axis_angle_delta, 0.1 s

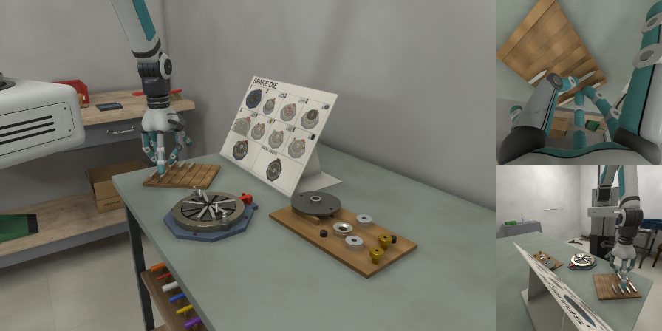R 564 190 66, 0 0 -100, -41 91 0, 14, tips 0 -15 147, 112 -36 129, 9 12 146, -9 12 147, -111 -36 131. Base. Camera -108 -552 433, 76 53 -37, 56 -83 -3

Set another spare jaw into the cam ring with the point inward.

position: 0.6 1.1 -1.4; rotation: 0.88 -0.42 -0.22 0.4; gripper: 1.4; thumb: 0.0 0.1 0.0; index: -0.1 0.0 0.0; middle: 0.0 0.0 0.0; ring: 0.0 0.0 0.0; little: -0.2 -0.1 -0.2
base: 0.0 0.0 0.0
